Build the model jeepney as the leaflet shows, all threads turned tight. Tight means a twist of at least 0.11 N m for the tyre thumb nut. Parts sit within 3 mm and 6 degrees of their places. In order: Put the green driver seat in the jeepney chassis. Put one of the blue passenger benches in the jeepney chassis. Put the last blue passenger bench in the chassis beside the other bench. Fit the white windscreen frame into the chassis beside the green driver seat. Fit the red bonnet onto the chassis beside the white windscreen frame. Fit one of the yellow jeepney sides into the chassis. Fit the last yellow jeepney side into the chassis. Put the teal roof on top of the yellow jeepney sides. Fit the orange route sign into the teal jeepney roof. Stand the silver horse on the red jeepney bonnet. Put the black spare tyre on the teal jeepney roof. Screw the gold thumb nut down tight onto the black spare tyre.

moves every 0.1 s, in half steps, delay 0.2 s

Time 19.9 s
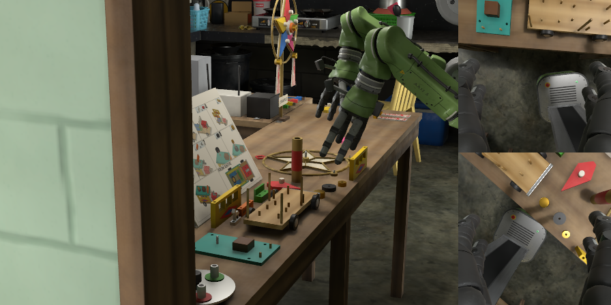C516 R566615741478594476469517594126t518426647i518574647m482574647r482426647e648588739 L558615659464593509535504594126t518574647i518426647m482426647r482574647e643598638

hold
R490494497501496504500t500506500i500494500m500494500r500506500
R474486495504490509500t500512500i500489500m500489500r500511500
R454490493506484515500t500511500i500489500m500489500r500511500
R434504490507480519500t500509499i500489499m500489499r500511499
R420516489510478520500t500506500i500489500m500489500r500511500
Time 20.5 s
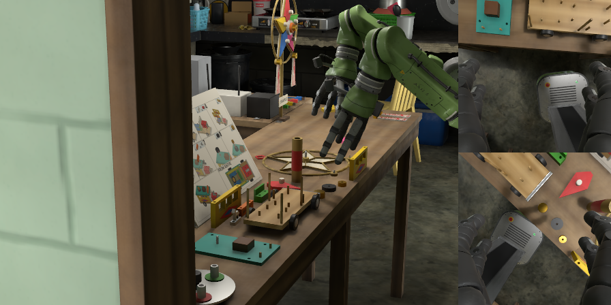C516 R562613740475594476464514592115t518435647i518565647m482565647r482435647e646589740 L558615659464593509535504594126t518574647i518426647m482426647r482574647e643598638

R415524487512476519500t500505500i500489500m500489500r500511500
R414530485514472514500t500505500i500488500m500488500r500512500
R414536485517472510500t500507500i500489500m500489500r500511500e429526505 Le500498500
R418542488519472505500t500508500i500489500m500489500r500511500
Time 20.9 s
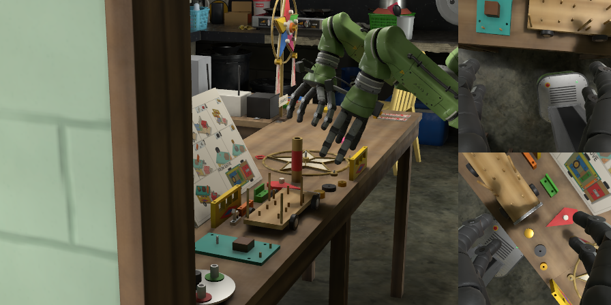C516 R542618737467592479444499583091t518444647i518551647m482551647r482449647e631596742 L558615659464593509535504594126t518574647i518426647m482426647r482574647e643598638

R424548487519472499500t500508500i500488500m500488500r500512500
R433552488519474493500t500509500i500488500m500488500r500512500
R442558491519474488500t500509500i500488500m500488500r500512500
R451562491518474486500t500509500i500488500m500488500r500512500
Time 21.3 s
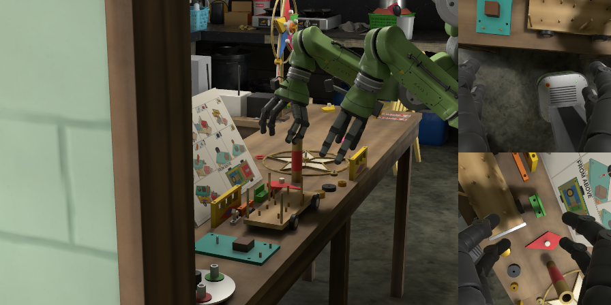C516 R526627735471594484430490570071t518452647i518539647m482539647r482461647e618598742 L558615659464593509535504594126t518574647i518426647m482426647r482574647e643597638

R463564493517476484500t500510500i500488500m500488500r500512500
R474564495516478481500t500512500i500494500m500494500r500506500
R481564497513478480500t500512500i500495500m500495500r500505500
R490554497510482483500t500512500
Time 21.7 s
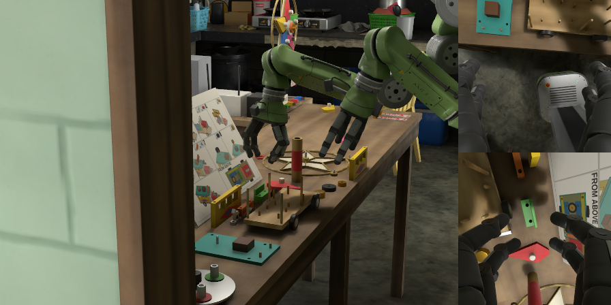C516 R516642733485599493416492554045t518464647i518525647m482525647r482475647e603596740 L558615659464593509535504594126t518574647i518426647m482426647r482574647e643597638

R497544499509486486500t500507498i500486496m500486496r500514496
R500528500507490491500t500502500i500499500m500499500r500501500
R502510499t500502500
Rt500501501
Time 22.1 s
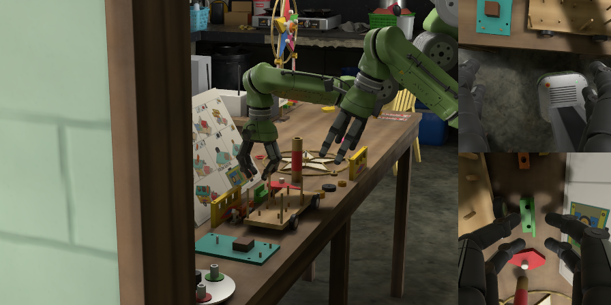C516 R514653733500600500409500542023t518477646i518516645m482516645r482484645e592593738 L558615659464593509535504594126t518574647i518426647m482426647r482574647e644597638

R503498501500500500500
hold
Rt500501500i500499500m500499500r500501500
R502508499t500505500i500495500m500495500r500505500
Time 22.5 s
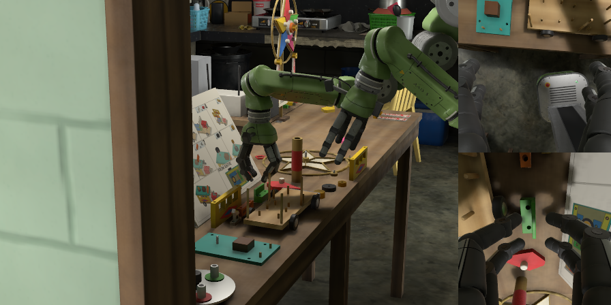C516 R515654733500600500409500542028t518478647i518521647m482521647r482479647e591593738 L558615659464593509535504594126t518574647i518426647m482426647r482574647e644597638

R504520499t500505500
R504530499t500505500i500495500m500495500r500505500
R504532500t500505500i500494500m500494500r500505500
R503526501t500505500i500495500m500495500r500505500
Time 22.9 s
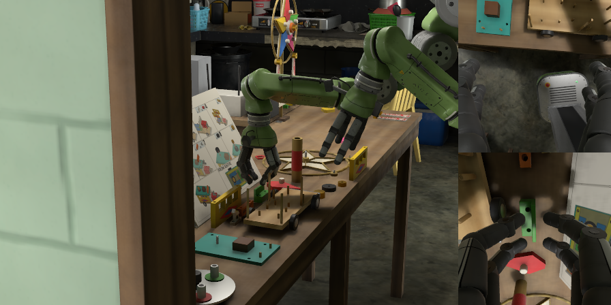C516 R515658733500600500409500542018t518483647i518517647m482517647r482483647e591594738 L558615659464593509535504594126t518574647i518426647m482426647r482574647e644597638

R500516500t500505500i500494500m500494500r500505500
R502508499t500505500i500494500m500494500r500506500
Rt500505500i500494500m500494500r500506500
R503498501t500505500i500494500m500494500r500506500
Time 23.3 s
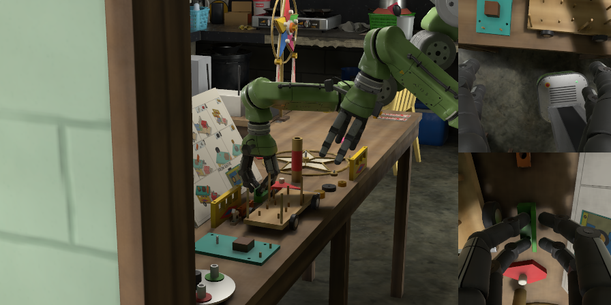C516 R515662733500600500409500542008t518488647i518512647m482512647r482488647e591594738 L558615659464593509535504594126t518574647i518426647m482426647r482574647e644597638

Rt500505498i500492497m500492497r500508497
Rt500514493i500479489m500479489r500521489
Rt500522487i500468479m500468479r500532479
Rt500524485i500466477m500466477r500534477
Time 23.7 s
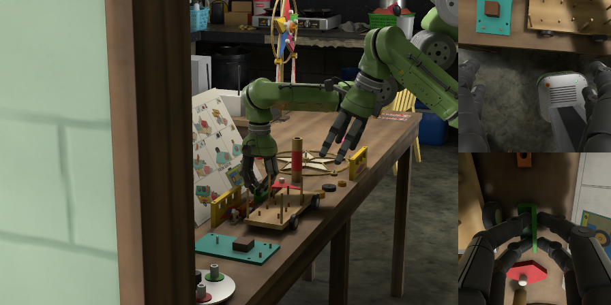C516 R515662733500600500409500542001t518491647i518508647m482508647r482491647e592595738 L558615659464593509535504594126t518574647i518426647m482426647r482574647e644597638

Rt500523486r500533478
R502494499i500467478m500467478
R502486499t500522487r500532479
R502474499
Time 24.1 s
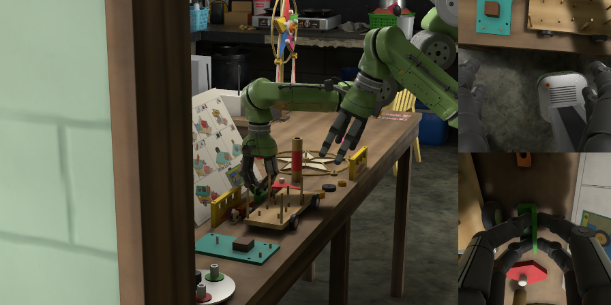C516 R515662733500600500409500542000t518492646i518508647m482508646r482492646e592595738 L558615659464593509535504594126t518574647i518426647m482426647r482574647e644597638

R503462501
R503460501
R503466501
R502478499
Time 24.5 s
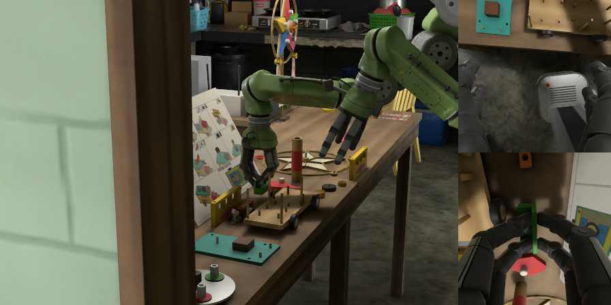C516 R515655733500600500409500542000t518492646i518508647m482508646r482492646e592593738 L558615659464593509535504594126t518574647i518426647m482426647r482574647e644597638

hold
R501498502
R501498502
hold
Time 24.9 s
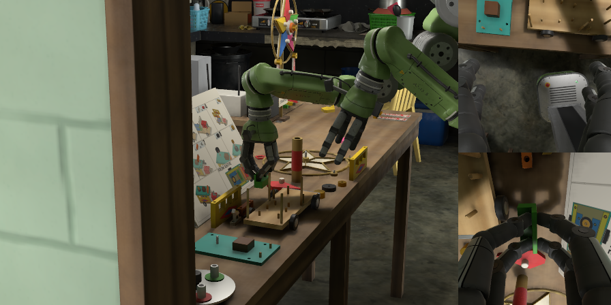C516 R515652733500600500409500542000t518492646i518508647m482508646r482492646e592592738 L558615659464593509535504594126t518574647i518426647m482426647r482574647e644597638

hold
hold
R504498500
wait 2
R502494499498498501500
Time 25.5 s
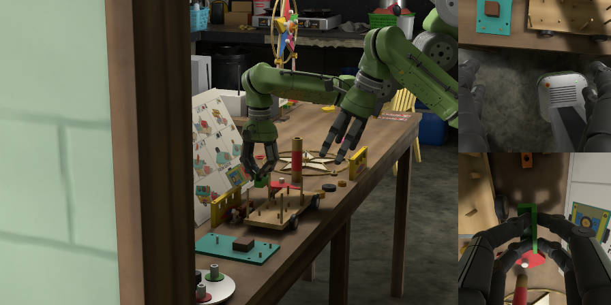C516 R515652733500600500409500542000t518492646i518508647m482508646r482492646e592592738 L558615659464593509535504594126t518574647i518426647m482426647r482574647e644597638

R502478495500490504500
R502460488499482509500
R504444477499474513500
R509434468500466517500
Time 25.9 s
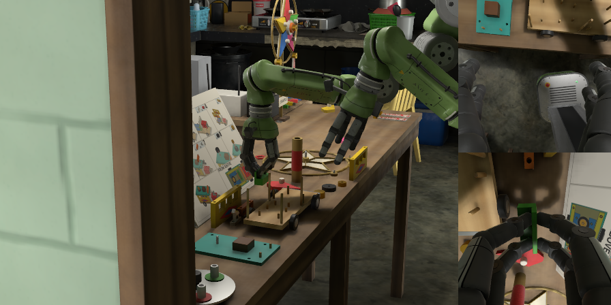C516 R515647731497600499406497535000t518492646i518508647m482508646r482492646e594592738 L558615659465593509535504594126t518574647i518426647m482426647r482574647e644597638

R511424452502458521500
R513420441502454521500
R517426429501450519500
R522436420504446516500
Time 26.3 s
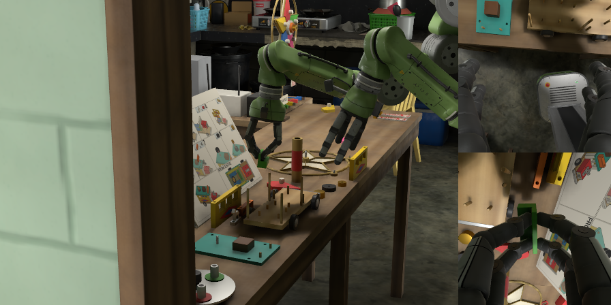C516 R516631721482598497402482505000t518492646i518508647m482508646r482492646e600593735 L558615659465593509535504594126t518574647i518426647m482426647r482574647e644597638

R522456409506444510500
R522474399506444504500
R520494395506444500500
R519512402509444494500
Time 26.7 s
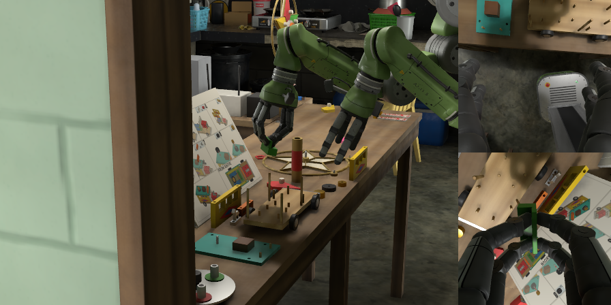C516 R520622704475597493409474469000t518492646i518508647m482508646r482492646e603592731 L558615659464593509535504594126t518574647i518426647m482426647r482574647e643597638

R520532436513444490500
R519546477514446488500
R519562514513450484500
R516572535513458484500 L503498503
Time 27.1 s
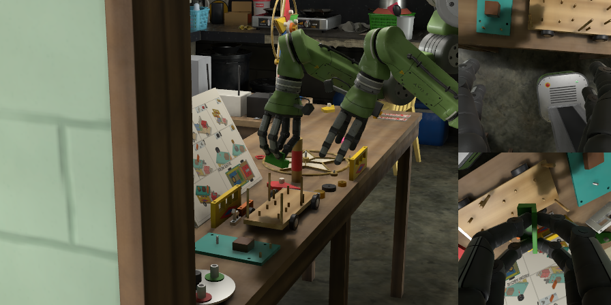C516 R525628687486599493433485428000t518492646i518508647m482508646r482492646e599591723 L558615659464593509535504594126t518574647i518426647m482426647r482574647e643597638

R512572534510466487500
R508568525507474491500
R506556515503482492500
R503542507502488495500
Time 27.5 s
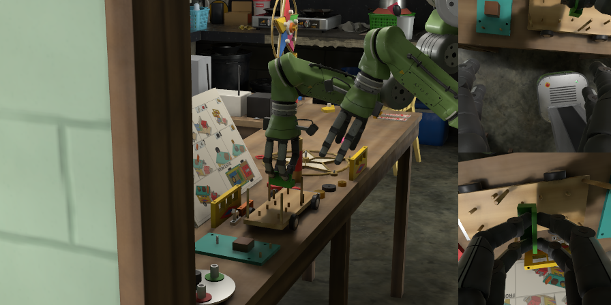C516 R527642693497600498452497412000t518492646i518508647m482508646r482492646e599593724 L558615659464593509535504594126t518574647i518426647m482426647r482574647e644597638

R503522503
R503506503
hold
hold
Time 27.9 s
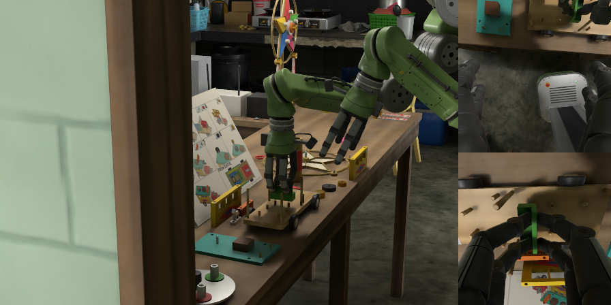C516 R528650694500600500459500409000t518492646i518508647m482508646r482492646e598595724 L558615659464593509535504594126t518574647i518426647m482426647r482574647e644597638

hold
hold
R500502500498498501500
R500504500
R501508502
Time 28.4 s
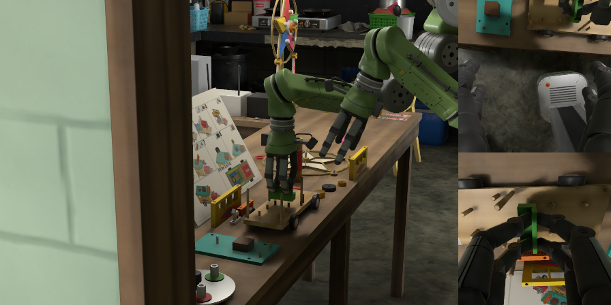C516 R528650694500600500459500409000t518492646i518508647m482508646r482492646e598595724 L558615659465593509535504594126t518574647i518426647m482426647r482574647e644597638

R501512502
R503514501
R503512501
R503510501
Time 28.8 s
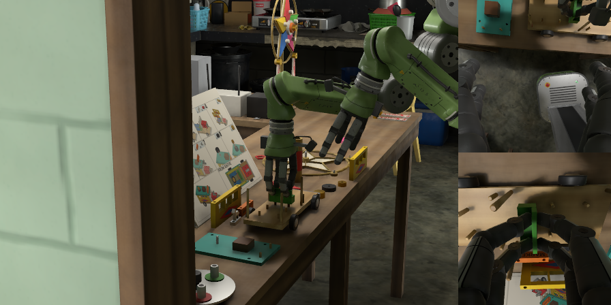C516 R527652694500600499459499409000t518492646i518508647m482508646r482492646e598596724 L558615659464593509535504594126t518574647i518426647m482426647r482574647e644597638

R503506501
R503502501
hold
hold
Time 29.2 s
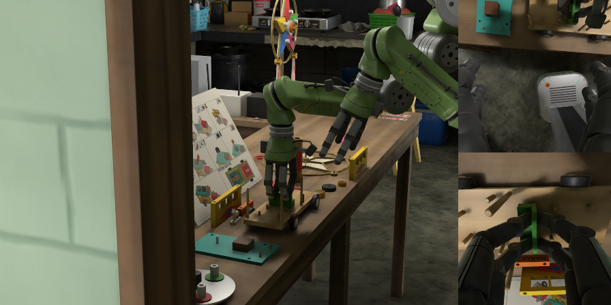C516 R527654694500600499459499409000t518492646i518508647m482508646r482492646e598596725 L558615659465593509535504594126t518574647i518426647m482426647r482574647e644597638

Rt500511494i500481490m500482490r500517491 L495482498504490505500t500494500i500506500m500506500r500494500
R503500501500498500500t500501500i500499500m500499500r500501500 L487466494508480510500t500489500i500511500m500511500r500489500
Rt500499500i500501500m500501500r500499500 L475464491509474512500t500488500i500512500m500512500r500488500
R503500501500500500500t500499500i500502500m500501500r500499500 L462470487510472513500t500491500i500511500m500511500r500489500
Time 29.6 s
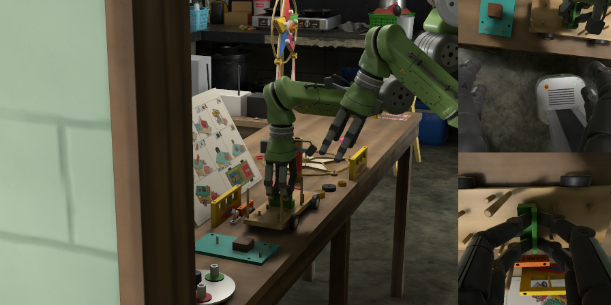C516 R527654694500600499460499408001t518491646i518508647m482508647r482491647e598596725 L556611659461591509528502596120t518568647i518432647m482432647r482568647e642598639

R503500501500502500500t500498499i500501499m500502499r500499499 L453476484512470514500t500493500i500511500m500511500r500489500
Rt500498499i500502499m500502499r500498499 L448480484512470514500t500495500i500511500m500511500r500489500
Rt500491500i500509500m500510500r500491500 L448484484513470512500t500495500i500511500m500511500r500489500
R502496499t500486500i500514500m500514500r500486500 L450486483513470512500t500494500i500511500m500511500r500489500
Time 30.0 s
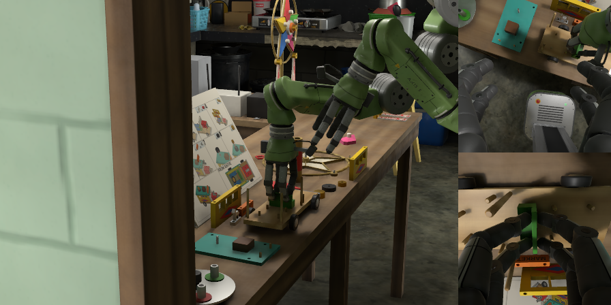C516 R527655694500600499459499409006t518489646i518511646m482511646r482489646e598597725 L546606655450586507506495600096t518557647i518446647m482446647r482554647e635601642

R502482499t500484500i500517500m500517500r500483500 L448488482514472514500t500493500i500511500m500511500r500489500
R503466501501500502500t500489500r500488500 L448490482516472513500t500492500i500511500m500511500r500489500
R503456503498508512500i500507500 L447490480516470513500t500491500i500512500m500512500r500488500
R503448507496516521500 L445492481515472511500t500491500i500511500m500511500r500489500
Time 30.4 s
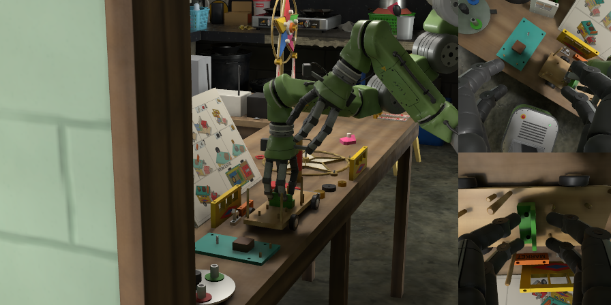C516 R527652694500600499460499409034t518474646i518524647m482525646r482475646e598596724 L535604651442582505487485598078t518551647i518457647m482457647r482543647e628604644

R504438516494522528500 L446492483517472510500t500491500i500505500m500505500r500495500
R503430525493526535500 L444492484519472510500t500490500i500504500m500504500r500496500
R501424540490530540500 L444494484518472508500t500496500
R497422557489534543500 L443496482518472508500t500493499i500515497m500515497r500485497
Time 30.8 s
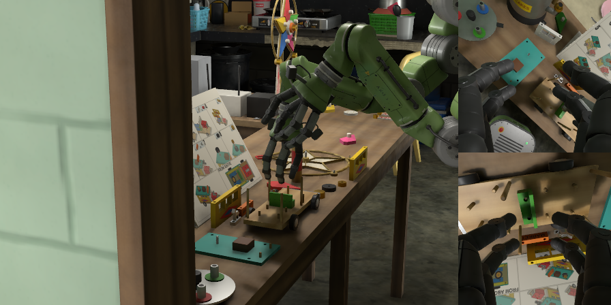C516 R527638697478597496447485416042t518471646i518529646m482529646r482471646e609599729 L520602646435576502466469588055t518538647i518467647m482467647r482533647e616607645

R494430571489536543500 L443498482518472508500t500497500i500501500m500501500r500499500
R493438580489536543500 L442498480520472507500t500495499i500505499m500505499r500495499
R491444590489536543500 L441500481522474506500t500497500i500494501m500494501r500506501
R490448599490538539500 L441502481519474505500t500498500
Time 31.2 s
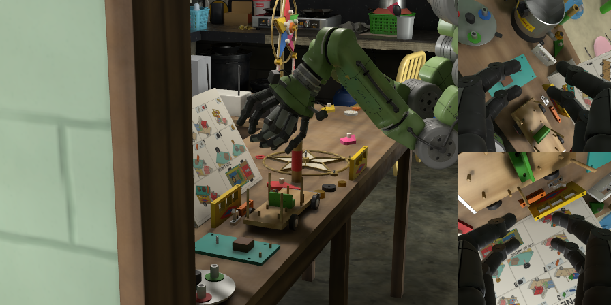C516 R525623709451587497437462432042t518471646i518529646m482529646r482471646e619602734 L508602643432573499451456576042t518533647i518474646m482474646r482526646e608608645

R488454604490538534500 L445504481519474505500
R485460607490536530500e527516513 L450508483519476505500e482498499
R484464612488536524500e509510505 L461512488517480504500e475500497
R485466614485538517500 L475516491513484501500
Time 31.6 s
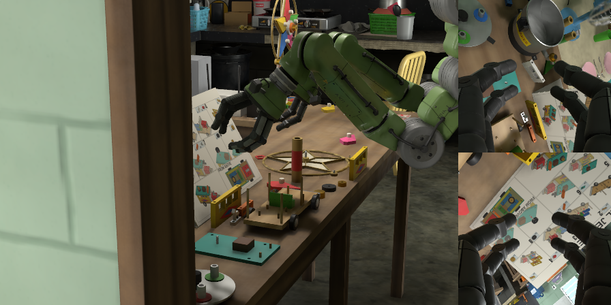C516 R521611734428569509435437457042t518471646i518529646m482529646r482471646e632606740 L493603638430571496439442554044t518530647i518470647m482470647r482530647e597607644

R487472617483538511500 L488510496
R484474616481534507500
R484478612481532501500
R486482605480530497500 L504498500
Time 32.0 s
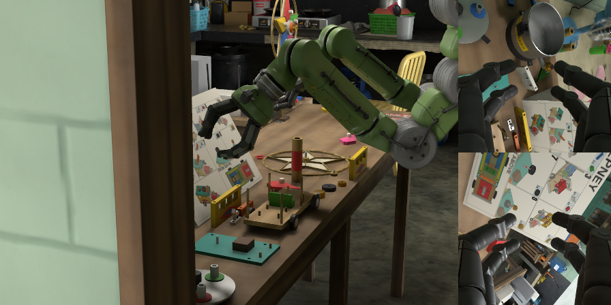C516 R518605757425564519433428481042t518471646i518529646m482529646r482471646e631606741 L489605636430571496436439546045t518530647i518470647m482470647r482530647e594608643

R486488590480526497500
R490496573481520497500 L502498499500498500500
R494504554486516497500
R497510536490512497500
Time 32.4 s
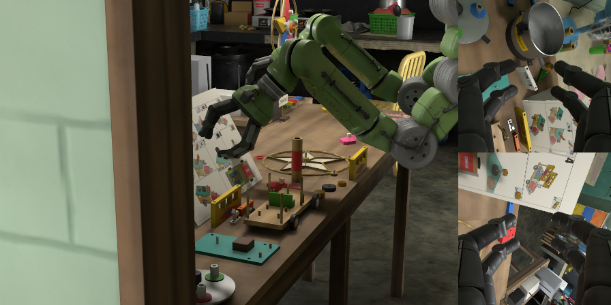C516 R514602778431568524431428507042t518471646i518529646m482529646r482471646e620603746 L490605636430571495436439546045t518530647i518470647m482470647r482530647e595608643

R500506517496506500500
hold
hold
R502500499500500500500
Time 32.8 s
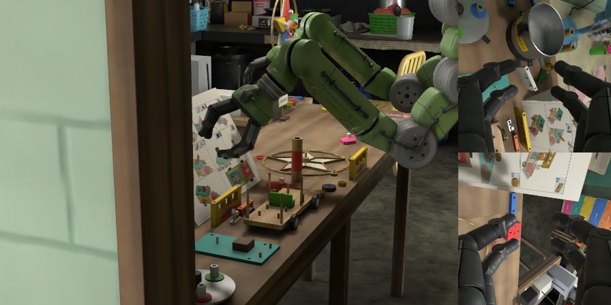C516 R513604785433571524431430516042t518471646i518529646m482529646r482471646e616601749 L490605636430571495435439546045t518530647i518470647m482470647r482530647e595608643

R502500499
hold
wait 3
B503501498
B510504494
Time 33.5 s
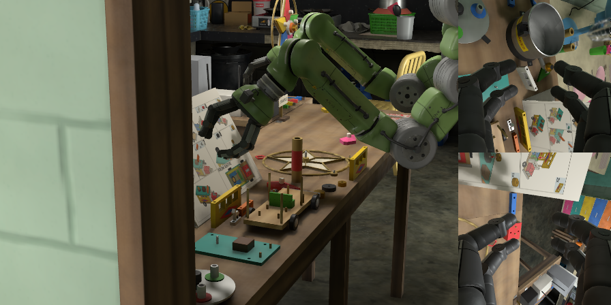C516 R513604785434571524431430516042t518471646i518529646m482529646r482471646e617601749 L489605636430571495435439546045t518530647i518470647m482470647r482530647e595608643

B521507488
B531510482
L491506499 B540513477
B546516473
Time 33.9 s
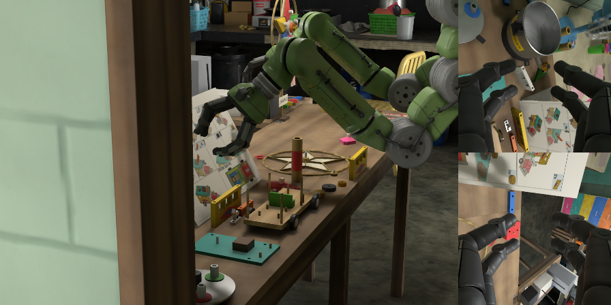C516 R511603788434570525432429518042t518471646i518529646m482529646r482471646e610601749 L483604640429571497437439547045t518530647i518470647m482470647r482530647e584608644

B550516471
B551516470
B549516471
B545515473
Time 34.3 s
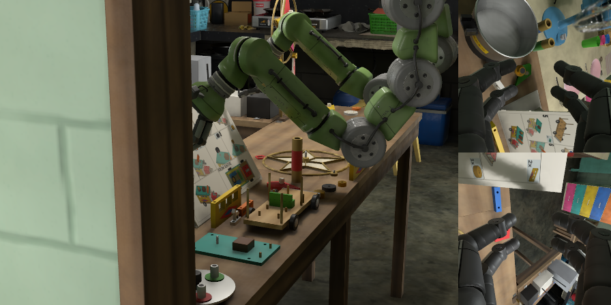C516 R498604796436571530433430523042t518471646i518529646m482529646r482471646e597601750 L460605650430571502440439552045t518530647i518470647m482470647r482530647e565608647

B538512477
B530509482
B520507488
B509503495
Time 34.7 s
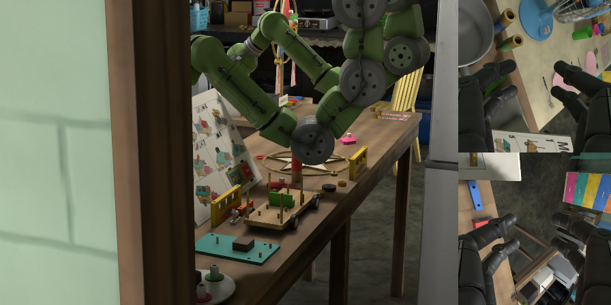C516 R486604806439571535435430528042t518471646i518529646m482529646r482471646e582601752 L436606664430571508444439557045t518530647i518470647m482470647r482530647e541608652

hold
hold
hold
hold
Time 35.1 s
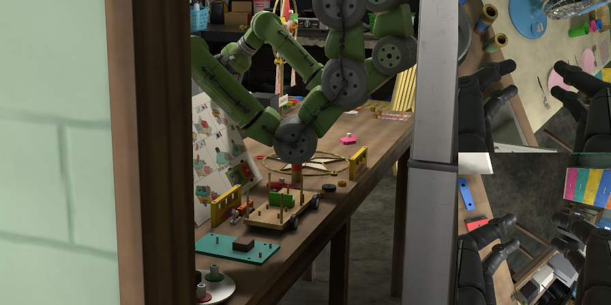C516 R484604809440571537435430530042t518471646i518529646m482529646r482471646e578601753 L431605668430571509446439558045t518530647i518470647m482470647r482530647e535608654

hold
hold
hold
hold
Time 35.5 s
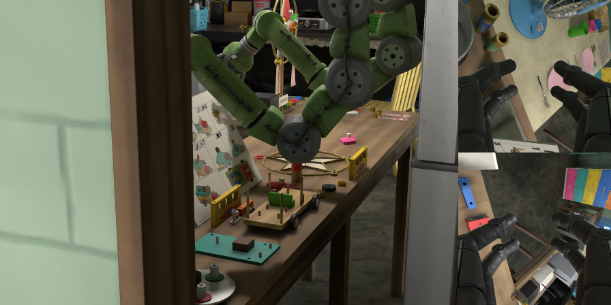C516 R483604809440571537435430530042t518471646i518529646m482529646r482471646e577601753 L430605668430571509446439558045t518530647i518470647m482470647r482530647e535608654

hold
R514512510497500495500e502488503 Le506490498
R520528520492500488500
R526542528486500483500
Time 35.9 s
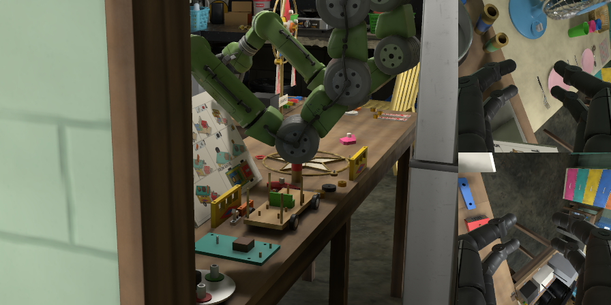C516 R484604809440571536435430530042t518471646i518529646m482529646r482471646e578600753 L431605668430571509446439558045t518530647i518470647m482470647r482530647e535607654

R531550532483502478500
R528556532482502473500
R522568526481500472500
R512578526482500473500
